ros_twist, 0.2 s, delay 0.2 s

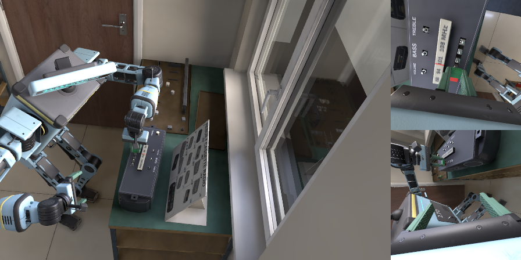R 394 -327 232, -5 85 -52, 37 -47 -80, 108. L 467 -4 148, -1 0 -100, -96 -26 0, 23. Base. Camera 939 -900 1461, -15 65 -75, 92 36 13

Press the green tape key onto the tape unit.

right_twist: {linear: {x: 0.000, y: 0.000, z: 0.000}, angular: {x: 0.00, y: 0.00, z: 0.00}}
right_gripper: {position: 0.108}
left_twist: {linear: {x: 0.000, y: 0.001, z: -0.018}, angular: {x: 0.00, y: 0.00, z: 0.00}}
left_gripper: {position: 0.015}
cmd_vel: {linear: {x: 0.000, y: 0.000}, angular: {z: 0.00}}
